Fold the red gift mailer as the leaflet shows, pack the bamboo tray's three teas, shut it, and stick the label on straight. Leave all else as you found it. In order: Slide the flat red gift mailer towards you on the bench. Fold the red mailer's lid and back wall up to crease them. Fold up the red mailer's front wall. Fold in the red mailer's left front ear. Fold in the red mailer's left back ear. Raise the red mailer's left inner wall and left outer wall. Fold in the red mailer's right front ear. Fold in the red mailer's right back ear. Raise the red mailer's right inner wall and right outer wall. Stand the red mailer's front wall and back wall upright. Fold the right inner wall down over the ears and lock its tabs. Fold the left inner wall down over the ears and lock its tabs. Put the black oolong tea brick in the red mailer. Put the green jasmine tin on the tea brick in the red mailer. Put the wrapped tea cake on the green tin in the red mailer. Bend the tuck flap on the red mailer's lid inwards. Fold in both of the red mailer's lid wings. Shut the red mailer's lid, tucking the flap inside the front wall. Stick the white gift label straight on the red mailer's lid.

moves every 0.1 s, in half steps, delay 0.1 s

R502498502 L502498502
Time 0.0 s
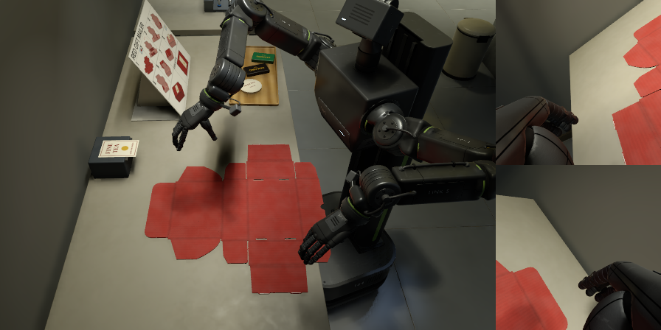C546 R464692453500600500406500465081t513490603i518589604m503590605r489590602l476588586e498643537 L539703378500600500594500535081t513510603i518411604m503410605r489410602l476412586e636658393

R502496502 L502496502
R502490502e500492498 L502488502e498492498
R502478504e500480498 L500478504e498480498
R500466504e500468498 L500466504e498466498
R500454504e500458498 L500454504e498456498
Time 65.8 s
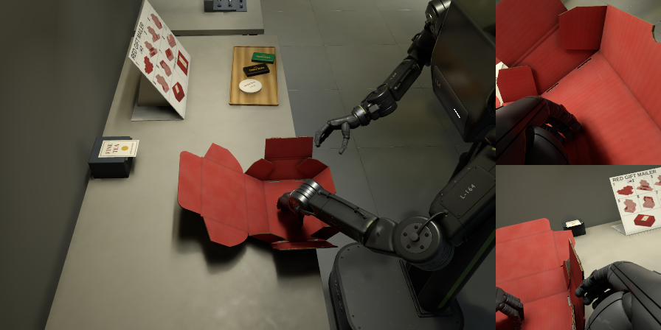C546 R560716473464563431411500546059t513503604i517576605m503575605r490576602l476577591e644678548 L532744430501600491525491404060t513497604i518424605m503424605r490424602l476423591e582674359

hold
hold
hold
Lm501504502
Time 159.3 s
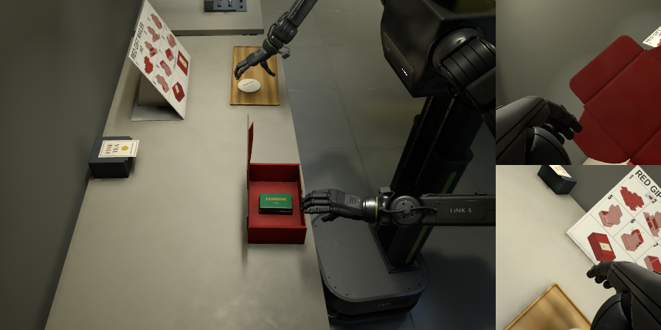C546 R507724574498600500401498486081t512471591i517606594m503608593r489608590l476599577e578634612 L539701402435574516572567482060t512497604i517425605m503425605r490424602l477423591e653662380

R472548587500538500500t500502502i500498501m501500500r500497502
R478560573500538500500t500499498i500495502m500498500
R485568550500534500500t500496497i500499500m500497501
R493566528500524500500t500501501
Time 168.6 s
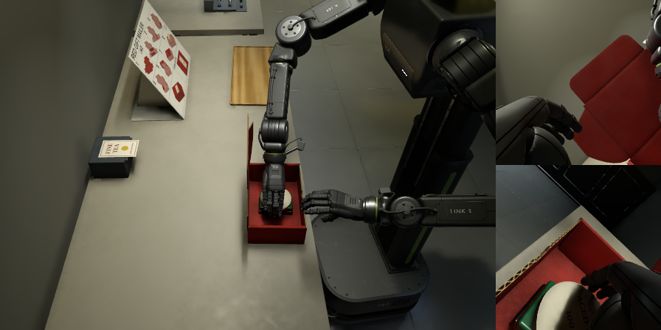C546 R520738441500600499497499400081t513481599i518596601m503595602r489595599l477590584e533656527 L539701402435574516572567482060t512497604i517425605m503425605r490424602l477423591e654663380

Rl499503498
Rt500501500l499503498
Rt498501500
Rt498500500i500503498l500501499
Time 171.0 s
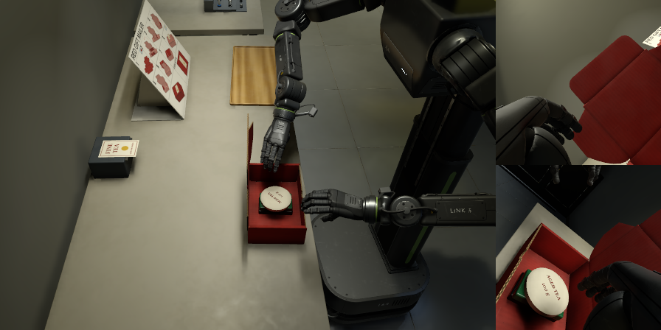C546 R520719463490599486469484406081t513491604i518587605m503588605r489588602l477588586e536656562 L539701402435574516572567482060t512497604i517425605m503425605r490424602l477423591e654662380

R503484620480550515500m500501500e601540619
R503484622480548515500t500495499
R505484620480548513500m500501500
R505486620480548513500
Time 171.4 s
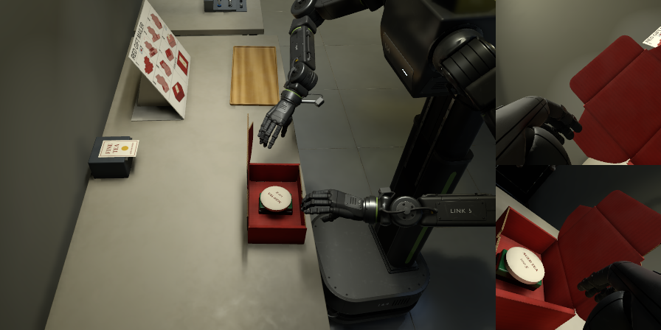C546 R520715483476595479445469422081t513491604i518587605m503588606r489588602l477588586e551663581 L539701402435574516572567482060t512497604i517425605m503425605r490424602l477423591e654662380

R505486618480548513500
R505486618480548515500
R505486618480548515500e590480566
R507486612482546512500
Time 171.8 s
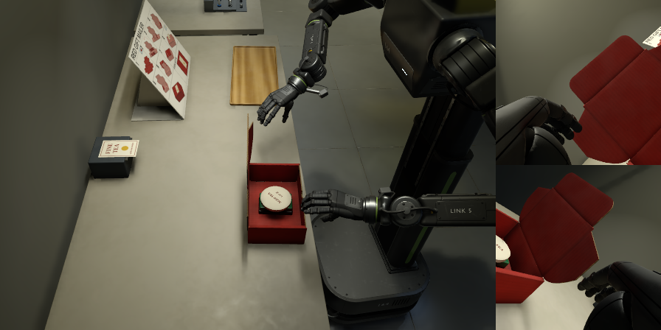C546 R520712501464590476430457443081t513491604i518587605m503588605r489588602l477588586e568664595 L539701402435574516572567482060t512497604i517425605m503425605r490424602l477423591e653662380

R506492582486534508500
R503496548
R503500520
hold
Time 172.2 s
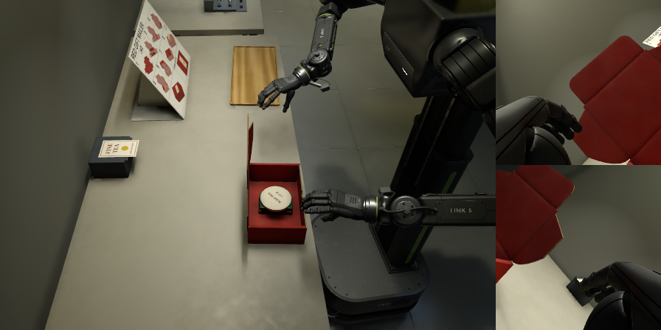C546 R520710513456587476423450459081t513491604i518587605m503588605r489588602l477588586e577660602 L539701402435574516572567482060t512497604i517425605m503425605r490424602l477423591e653662380

hold
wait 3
R502502502
hold
hold
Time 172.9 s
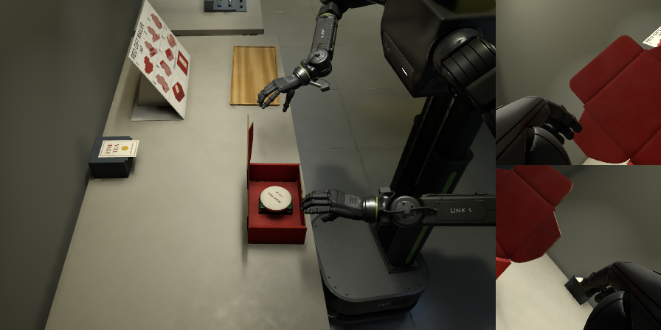C546 R520710514456587477423450460081t513491604i518587605m503588605r489588602l477588586e578660602 L539701402435574516572567482060t512497604i517425605m503425605r490424602l477423591e653662380

hold
hold
B499503499
B497512495
R502498498 B493525490
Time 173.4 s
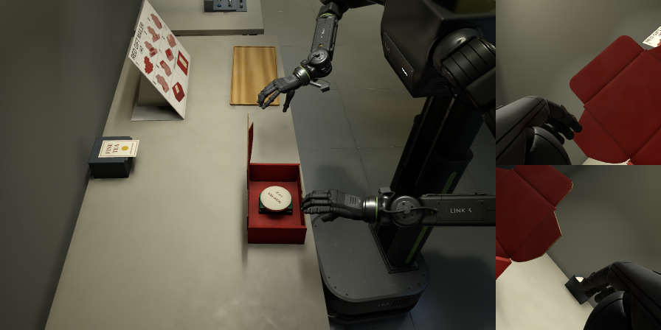C546 R521711514456587477423450460081t513491604i518587605m503588605r489588602l477588586e578660602 L539701402435574516572567482060t512497604i517425605m503425605r490424602l477423591e654662379

B490538484
B487548480
B485556477
B484560476
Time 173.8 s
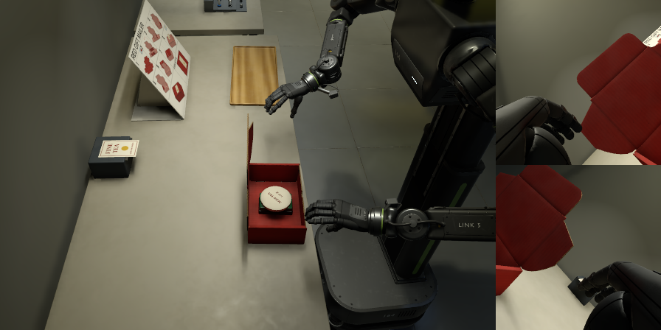C546 R526711507455587478422450463081t513491604i518587605m503588605r489588602l477588586e588661590 L540701394436574518571567479060t512497604i517425605m503425605r490424602l477423591e655662365

B484560476
B485557477
B486551479
B489542482
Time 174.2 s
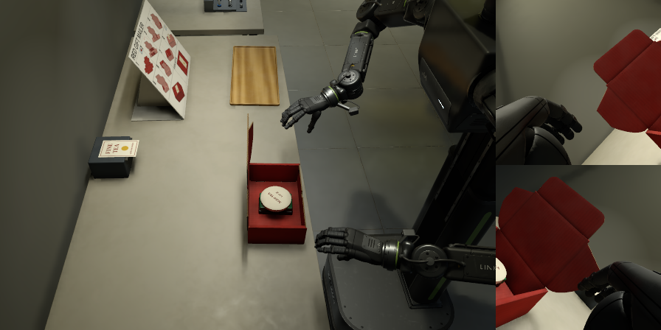C546 R539711486454587482419450468081t513491604i518587605m503588605r489588602l477588586e605660568 L544701373437574523570567474060t512497604i517425605m503425605r490424602l477423591e655662339

B492530487
B495517493
hold
hold
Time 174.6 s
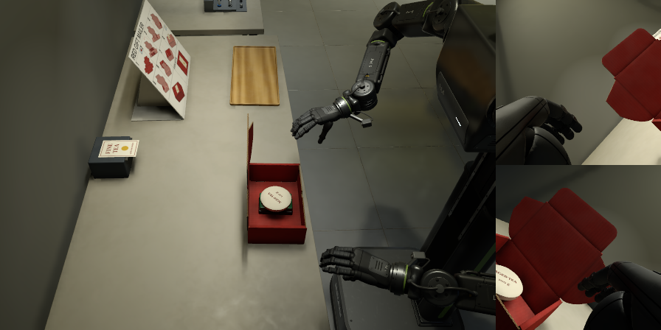C546 R544710476453587484418450472081t513491604i518587605m503588605r489588602l477588586e614660556 L545701363438574526568567471060t512497604i517425605m503425605r490424602l477423591e655662325

hold
hold
hold
hold
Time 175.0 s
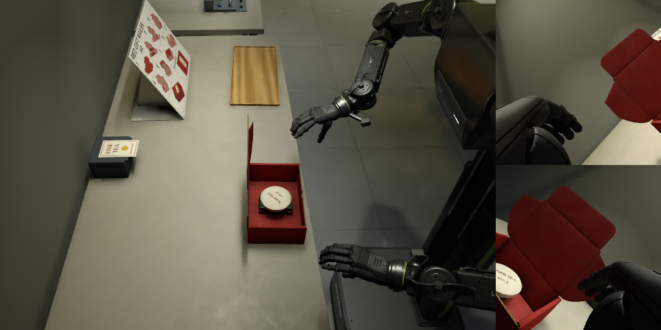C546 R544711478453587484418450472081t513491604i518587605m503588605r489588602l477588586e614660556 L545701365438574526568567471060t512497604i517425605m503425605r490424602l477423591e655662325

hold
hold
hold
R469480477498502504500
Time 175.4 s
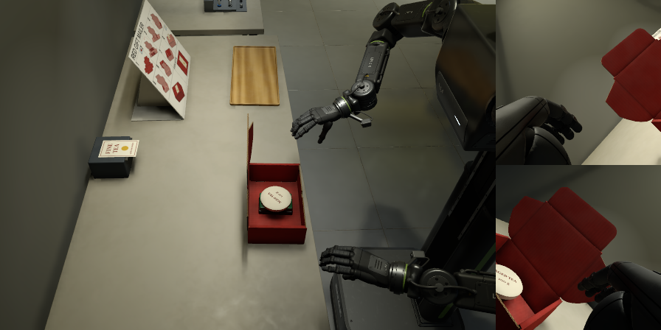C546 R544711477453587484418450472081t513491604i518587605m503588605r489588602l477588586e614660556 L545701364438574526569567471060t512497604i517425605m503425605r490424602l477423591e655662325

R437462450498506508500
R410446428498508510500
R402438423498510512500
R414418430496510512500e416532440
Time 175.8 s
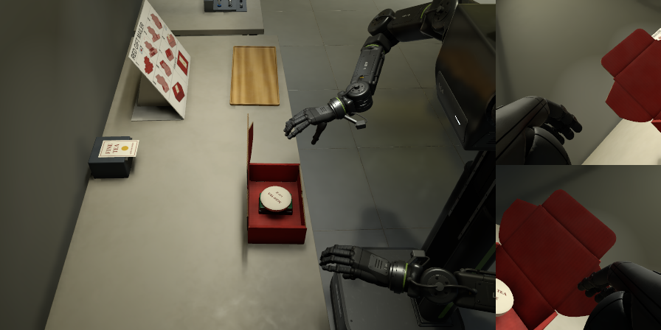C546 R536707472450585484419448474081t513491604i518587605m503588605r489588602l477588586e608665552 L545701364438574526568567471060t512497604i517425605m503425605r490424602l477423591e655662325

R430396440496510514500
R447378449496510514500
R451374453496508514500
R437392454496508514500e425496446
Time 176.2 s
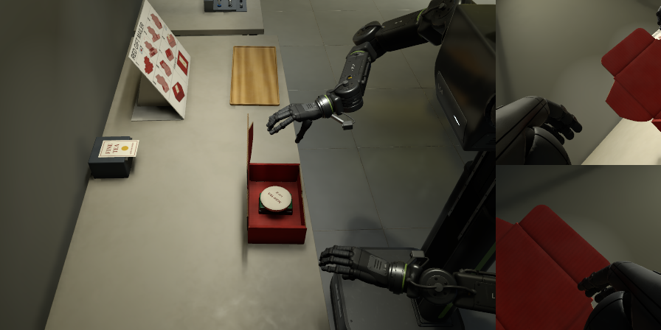C546 R523692461444581486421442480081t513491604i518587605m503588605r489588602l477588586e596669543 L545701364438574526569567471060t512497604i517425605m503425605r490424602l477423591e655662325

R415418454496508514500e422496436
R393444453496510512500e422498426
R379464453496510512500e428500420
R373496465496510514500e444506423
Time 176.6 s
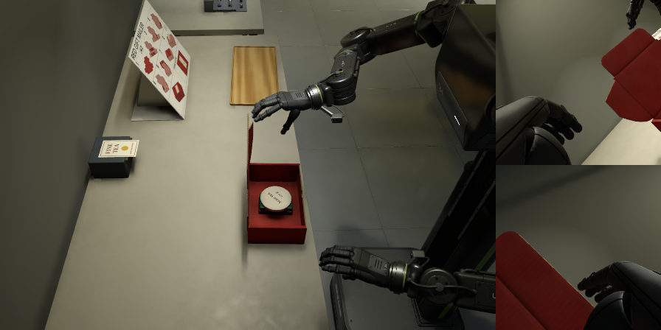C546 R511678454438577487425436484081t513491604i518587605m503588605r489588602l477588586e584669534 L545701364438574526569567471060t512497604i517425605m503425605r490424602l477423591e655662325

R379528481496510514500e462512431
R414554494496506514500
R452566501498504514500
R494560502498500514500
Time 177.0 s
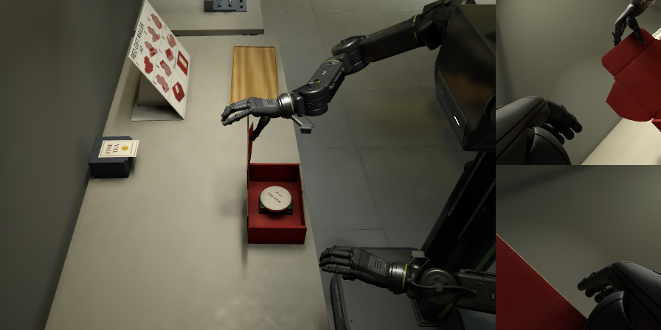C546 R491679449432573489428431489081t513491604i518587605m503588605r489588602l477588586e576670522 L545701364438574526569567471060t512497604i517425605m503425605r490424602l477423591e655662325

R522546501498500514500
R540532501498500514500
R552522499498500512500
R558518498498500512500e536524511
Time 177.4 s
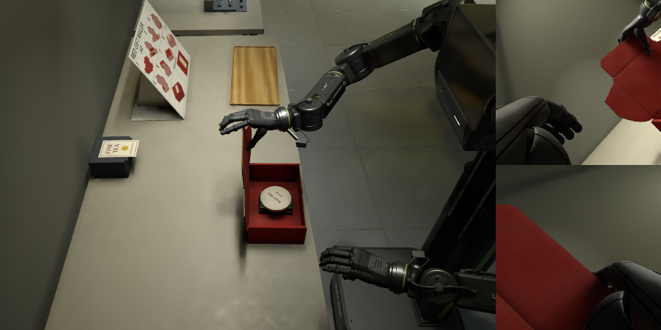C546 R491686449427568489433427490081t513490603i518587605m503588605r489588602l477588586e581676520 L545701364438574526569567471060t512497604i517425605m503425605r490424602l477423591e655662325

R558520500498500514500t500497498i500504498m500504498r500504499l500502498e538524511
R548530501497500524500t500493496i500508495m500508496r500508497l500504497e542530503
R538540499495500532500t500497499i500504497m500504499r500504499l499505497e544538493
R528554499493500532500t500493497i500509493m500506497r500506496l499509493e542538487
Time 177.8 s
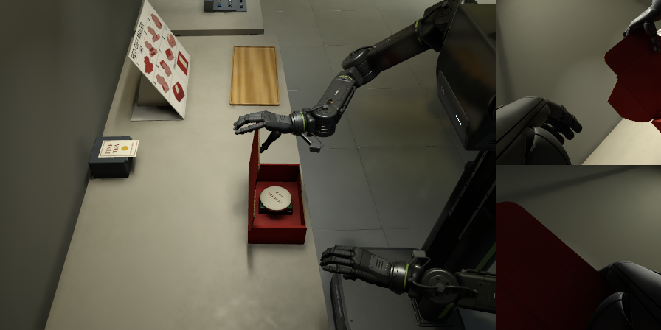C546 R500687449422562489439422491081t513489603i518590604m503590604r489590602l477589585e586679522 L545701364438574526568567471060t512497604i517425605m503425605r490424602l477423591e655662325

R520570499493498524500t500490494i500513488m500510494r500510493l499510490e536534483
R506580500494498514500t498485490i500517481m500511492r501512491l499510489e523526479
R496574500494500510500t500488490i500514487m500513490r500513490l498509487e513518478
R484568502494500516500i500506497l498508489
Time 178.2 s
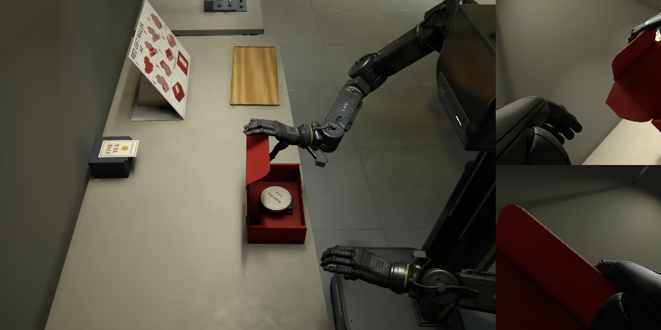C546 R504695449413549488452413492081t513476596i518606591m503602598r489603594l475602574e592684520 L545701364438574526568567471060t512497604i517425605m503425605r490424602l477423591e655663325

R476560501495500522500i500499504l499505492
R478544501497498520500t500498498
R486518502t500502502i500495504m500497502r500497502l501498502
R502472506498498500500t500505504i500491507m500495504r500492507l502496506
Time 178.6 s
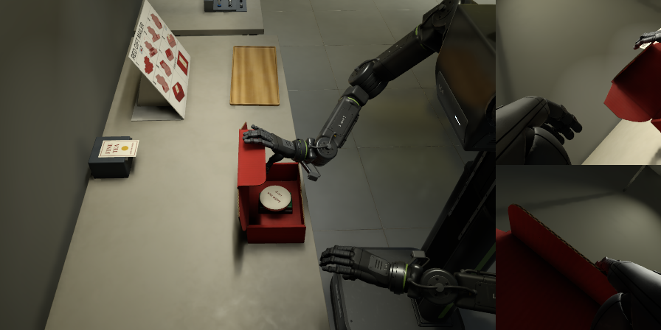C546 R501704448409540487461408494081t513469589i518611589m503611591r489611588l472610562e591686515 L545701364438574526568567471060t512497604i517425605m503425605r490424602l477423591e655662325

R516428514500500492500t500504504m500495504r500493506l502496506
R531406535500500484500i500496504m500495504l501498503
R542406561501500480500t500501501i500496503m500495504r500496503e526466591
R546432589503498474500t500501501m500496503e533452607
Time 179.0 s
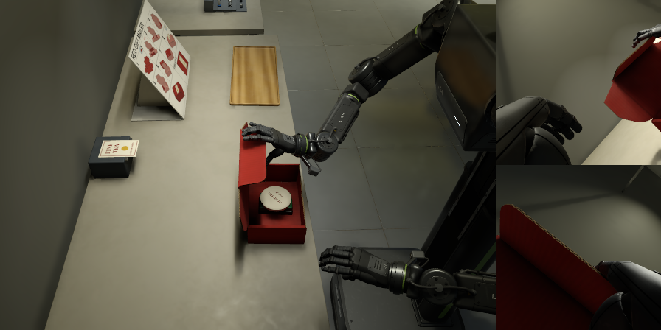C546 R503697450410542487459409494081t513473593i518603595m503605595r489604594l474605571e593685519 L545701364438574526569567471060t512497604i517425605m503425605r490424602l477423591e655662325

R545458601503498474500t500502501r500498501e537444609
R534480581503500480500t500504502
R521492547502500488500t500503502l500499501
Rt500505503i500496502m500498501
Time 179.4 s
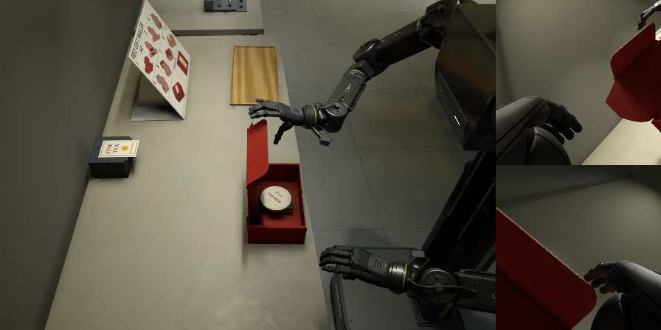C546 R509689464417554488447416492081t513475595i518600597m503601598r489601595l474605570e598678535 L545701364438574526568567471060t512497604i517425605m503425605r490424602l477423591e655662325

Rt500499499i501500500m500500501l501498503
Rt500501501i500499500m500499500l501495505
Rt500511505i500494502m500496501l501495505
Rt500497499i500501500m500500499
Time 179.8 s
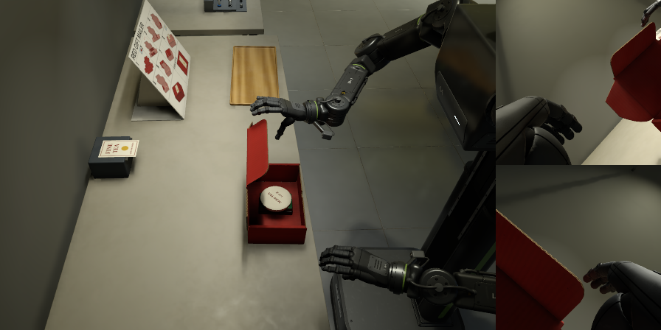C546 R510689466418556488445417492081t513478596i518599598m503601599r489601595l475601574e599676538 L545701364438574526569567471060t512497604i517425605m503425605r490424602l477423591e655662325

Rt500496498i500502500m500501500
Rt500498500i500497503m500499502r500498501l500499501
Rt501506504i500493504m500494504r500495504l500497503
Rt501510506i500493504m500494505l500496504
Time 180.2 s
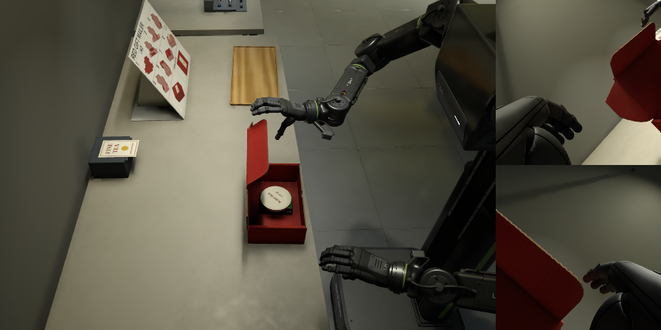C546 R510689466418556488445417492081t513478597i518598599m503600599r489601596l476598578e599676538 L545701364438574526569567471060t512497604i517425605m503425605r490424602l477423591e655662325

Rt500509504i500495502m500493504r500493505l500493505
Ri500497502m500495503r500493504l500495504
Ri500497501l500496503
Ri500499501l500497502
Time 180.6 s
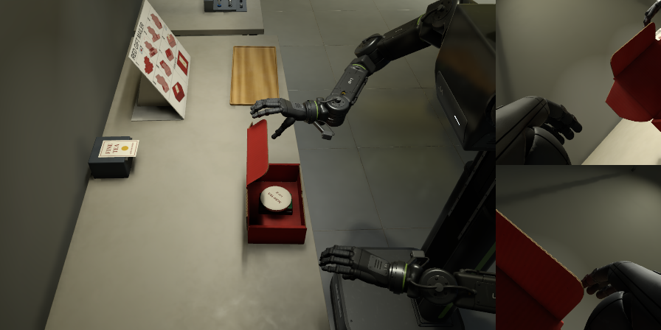C546 R510689466418556488445417492081t513489603i518590604m503591605r489593601l476591584e599676538 L545701364438574526569567471060t512497604i517425605m503425605r490424602l477423591e655662325

Rr500499500
hold
hold
hold
R498498518492500488500t500510501i500493501m500495500r500495500l500497502 L470488517510498488500t501494500i500506500m500505500r500505500l500505501
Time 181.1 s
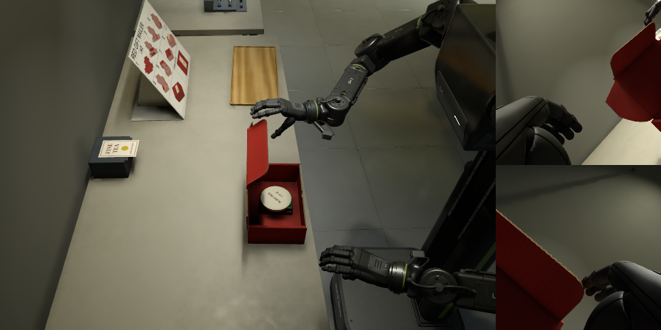C546 R510689466418556488445417492081t513490603i518589604m503590605r489590602l476588586e599676537 L545701364438574526569567471060t512497604i517425605m503425605r490424602l477423591e655662325

R495496536483498476500t500516501i500488501m500489500r500489500l500492504 L439478534517498474500t501488500i500511500m500511500r500511500l500510501
R491494550477498467500t500516501i500486501m500489500r500488500l501492504 L411470548523498461500t500488500i500511500m500512500r500512500l500511500
R489492554473498463500t500513500i500489500m500488500r500488500l501493503 L403468553525498457500t500488500i500505500m500503500r500506500l500504500
R490492556473498461500t500512500i500489500m500488500r500488500l500493503 L403466549525496455500t500501500m500501500r500501500l500499500
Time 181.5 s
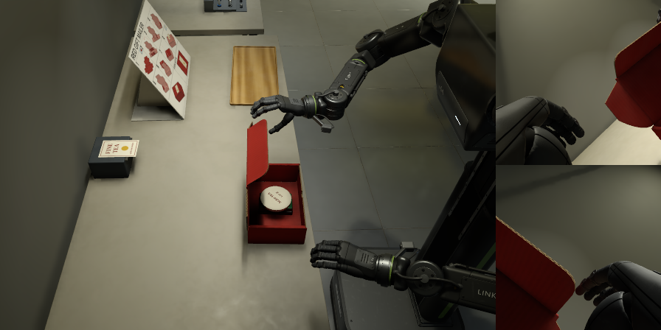C546 R510689470424562484437422497063t513504604i518577606m503581605r490580602l477581589e599673541 L538699369446578531575561476041t513488604i517434605m503434605r490434602l477433592e643659319

R491490554471498463500t500506500i500489500m500488500r500488500l500490502 L405466545525494455500t500501500i500501500m500501500r500501500l500501500e347446476
R493492554473496463500t500506500i500496500m500489500r500493500 L407466541525494455500t501485497i500510499m500507499
R494492556473498463500i500496500m500495500r500495500 L405466543527494455500t500499500i500501500m500501500l500500499
R492492556473498461500i500497500m500499500r500497500l500495500 L403466545527496455500t500492499i500504500m500503500l500501500
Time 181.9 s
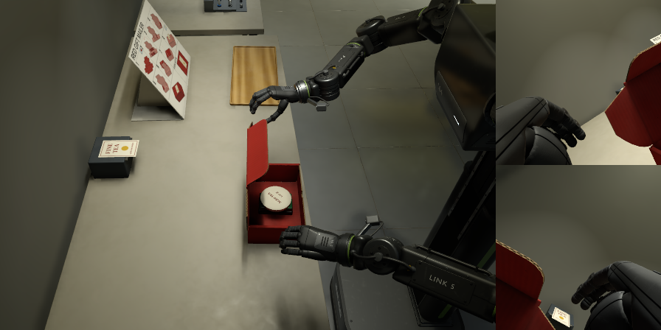C546 R508688478438574472422437507039t513514604i518565606m504566606r490566602l477570592e600665548 L522694377465584542589544486033t513483604i517438605m503437605r490436602l477435592e618651314

R490492558471498461500t501514498i500490499m500497499l500495500 L401466551527496455500t499507501i500496500m500499500
R490494556471498461500t500501500i500498500m500499500l500497500 L406472559527498455500i500498500
R489494554471498461500t499497500i500502500m500499500l500498500 L412480566529498455500t500505501m500499500
R487500532471498461500i500504500 L426500576529498455500
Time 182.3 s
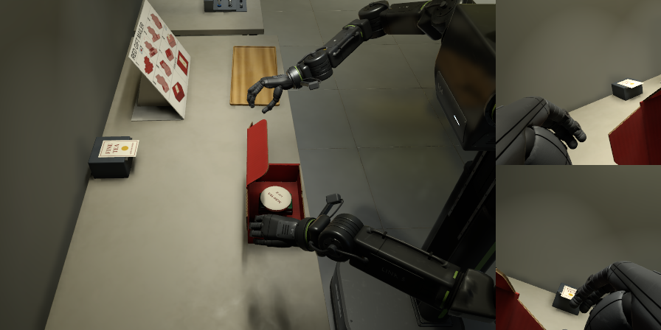C546 R507688485453580462412454513027t513522604i518559605m504563605r490564602l477566592e600655554 L509691383482583552597525493029t512480604i517439605m503438605r490437602l477435592e600651318

R484506506471498461500e466460501 L440518582527496457500
R480514483471498461500 L462520565519496469500
R477516469473498461500 L481514541512498482500
R475518463473498461500
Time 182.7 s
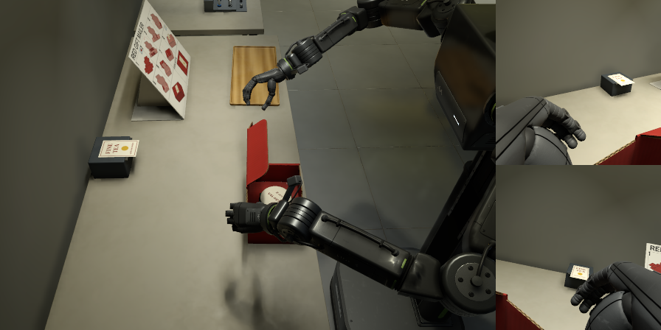C546 R505689489473580447404480518034t512516604i518562605m504563605r490563602l477565592e597648556 L497691396502576565600500497034t513484605i517438605m503438605r490437602l477435592e585657329

R479518461473498463500
R485512468479498473500
R492506482
hold
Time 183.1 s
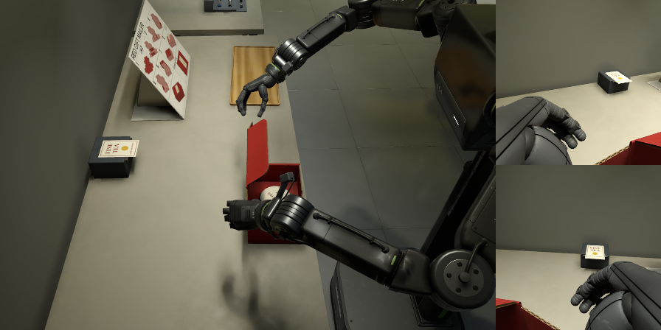C546 R501692483490576435402502518034t512516604i518563605m504563605r490563602l477565592e589647552 L496692398505574567600496497034t513484605i517438605m503438605r490437602l477435592e583657331

hold
hold
hold
hold
hold
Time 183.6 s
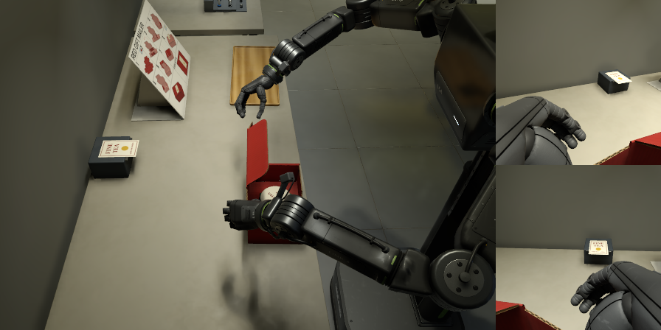C546 R501692482492574434402505517034t512516604i518563605m504563605r490563602l477565592e588647551 L496692398504574567600497497034t513484605i517438605m503438605r490437602l477435592e583658331

hold
R502498498
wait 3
R504514486t500502500i500498500m500498500r500498500l500499500 L504512512500500502500t500497500i500501500m500502500r500502500l500501500
R501528474500500502500t500505500i500495500m500495500r500495500l500496500 L507528526500502502500t500494500i500504500m500504500r500505500l500504500
R501540462m500495500r500495500 L507540536m500504500r500505500
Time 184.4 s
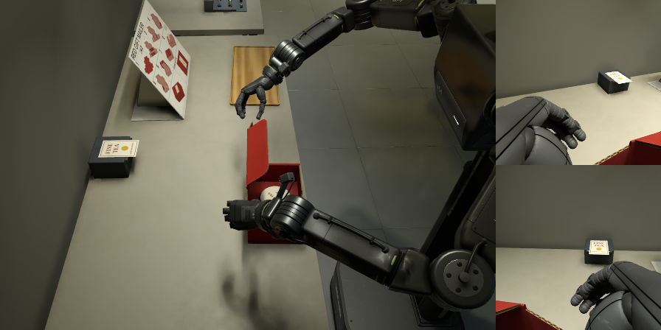C546 R501693481492574434402505517032t512517604i518561605m504562605r490562602l477564592e588648551 L496693399504574567600497497031t513482605i517438605m503439605r490438602l477436592e583658331

R501540460t500504500i500496500m500496500r500496500l500496500 L507542538500504502500i500504500m500504500r500504500l500504500
R501530470500500502500t501504499m500499499 L507530528t501490498i500504500
R502516482t502516496i500492498m500496499 L506518516500502502500t500499500i500501500
Rt501500500i500499500m500499500 Lt500502500l500501500
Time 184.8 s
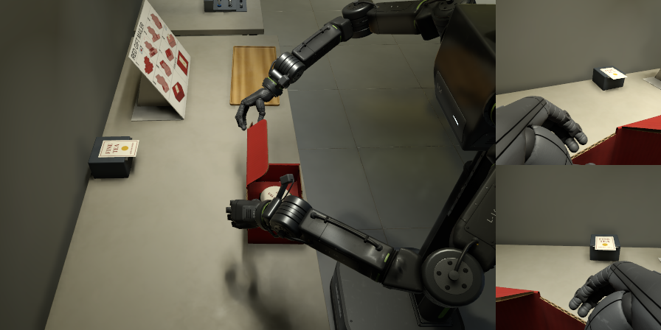C546 R500699476492574434402504517023t513521604i518557605m504557605r490558602l477560592e586652547 L497699404505574567600498496021t513476604i517443605m503443605r490442602l477440592e583661334

Rt500507499i500495499m500497500r500494500l499494500 Lt499501500i500502500m500502500r500503500l500503500
Rt499494502i500501501m500499501r500498500l499498500 Lt500497500i500504500m500504500r500505500l500505500
Rt499500502i500497501m500496501r500495500l500495500 Li500504500m500504500r500505500l500505500
Rt499500502i500498501m500496501r500495500l500494500 Lt500497500i500504500m500504500r500505500l500505500
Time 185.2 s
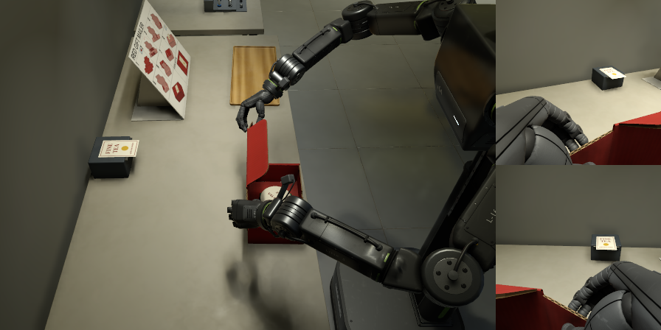C546 R500700475491574434402504517014t513527604i518553605m504555605r490554602l477556592e586653547 L497700405504574567600498495016t513474604i517446605m503446605r490446602l477444592e583662334

Rt500503501i500495500m500494500 Lt500497500i500504500m500504500r500505500l500506500
Rt500506500i500494500m500494500r500494500l500494500 Lt500497500i500504500m500504500r500505500l500506500
Rt500507500i500494500m500494500r500495500l500494500 Lt500496500i500505500m500505500r500505500l500506500
Rt500506500i500494500m500494500r500494500l500494500 Lt500496500i500505500m500505500r500505500l500506500
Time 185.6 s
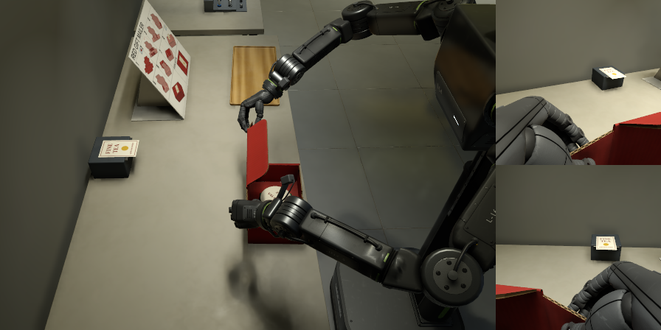C546 R500700475491574434402504517007t513529605i518548606m504549606r490549602l477550592e586653547 L497700405504574567600498495009t513471604i517450605m503450605r490451602l477450592e583662334

Rt500506499i500495499m500498499r500495500 Lt500496500i500505500m500505500r500505500
Rt502521491i499488495m500494497r500494500l500495500 Lt500496500i500505500m500505500
Rt505535478i498482490m500491494r501494497 Lt500493497i500504498m500501499r500504500l500502500
Rt507541470i498478486m501489493r501492496 Lt503476489i499512494m500505497r500504498
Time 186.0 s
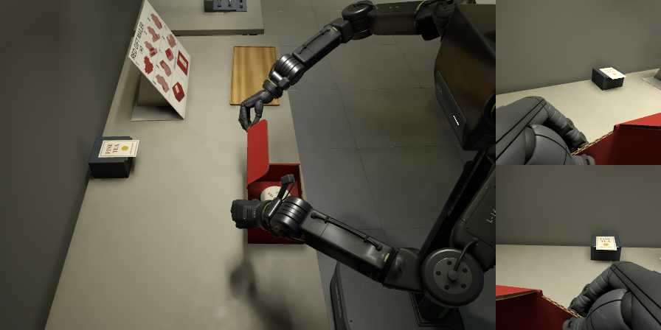C546 R500699475491574434402504517000t513533605i518544606m503544605r489543603l476543592e586653547 L497700404504574567600498495000t513469605i518455606m503456606r489457603l477456592e583662334

Rt507540471r502492496l501498499 Lt505464477i499519489m501509494r501506497
Ri497476486m500489494r501494497l501497499 Lt506462474i499521488m501510494r501507497
R504498500t505540472 L504498500500498500500i499523487m501511494l500502500
R508498500500510498500m497488494 L508498500500486498500
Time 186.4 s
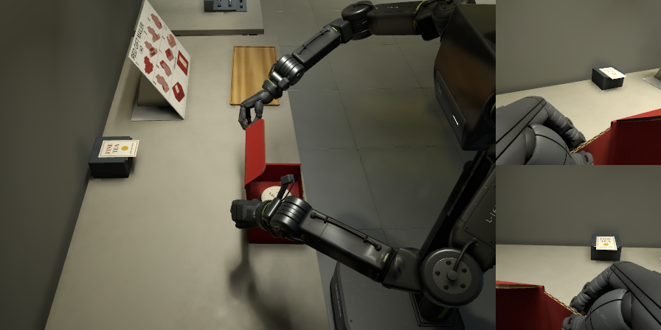C546 R500700475491574434402504517000t514535604i518544605m507544604r489542602l477540592e586653547 L497700405504574567600498495000t514465603i517456605m505456604r489458602l477457592e583662335

R512498498500522496500 L514498500500474496500r502507497
R516498498498532496500 L518498502500462496500
R518498496496536496500i497475486m501490494r502494497l502499499 L520498501500458496500
R516500496494538498500 L520498503502456496500
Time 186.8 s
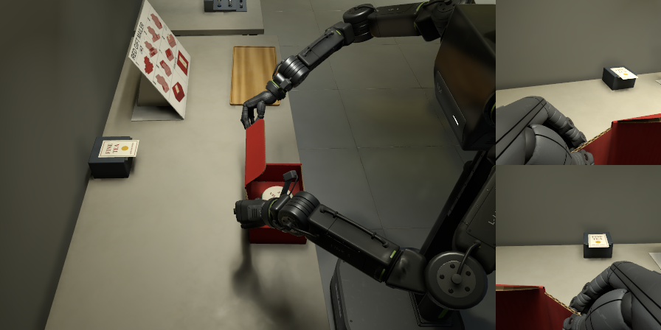C546 R502700474485574435404505528000t514535604i518544605m503543605r489542602l477540592e587656546 L499700405497575566600497509000t514465603i517456605m504457604r489458603l477459592e585663334

R516500496492538498500 L518498504504456494500
R514500496490538498500e510530488 L518498506506454496500
R516500494488536498500m503491495r500495497l500499500 L518498506510454496500
R516500494488534498500 L518500508512456498500
